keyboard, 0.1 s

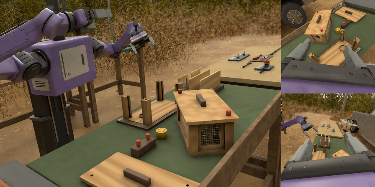R -154 20 988, 65 1 76, 71 -34 -61, 94. L 9 202 1373, 28 47 -84, -93 36 -11, 94. Base. Camera 528, -3 31 95, 100 8 0

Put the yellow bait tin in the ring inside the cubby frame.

R> d20 r5 i4 e3
